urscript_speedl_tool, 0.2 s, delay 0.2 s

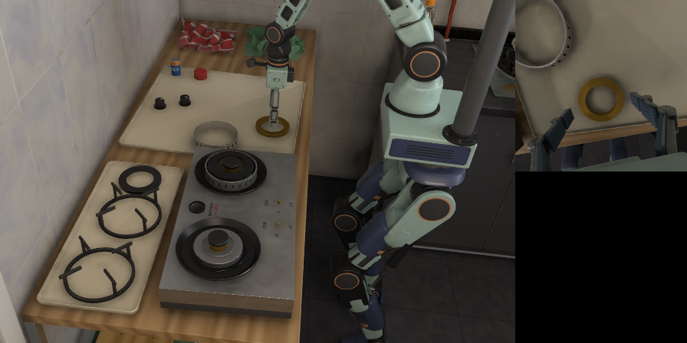R 96 933 1447, 0 100 -1, 4 1 100, 120. Base. Camera 1785, 3 62 78, 100 -5 0

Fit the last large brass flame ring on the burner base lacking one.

speedl(in_tool([0.000, 0.000, 0.002, 0.00, 0.00, 0.00]), a=5)
rq_move(33)
set_base([0.000, 0.000, 0.00])
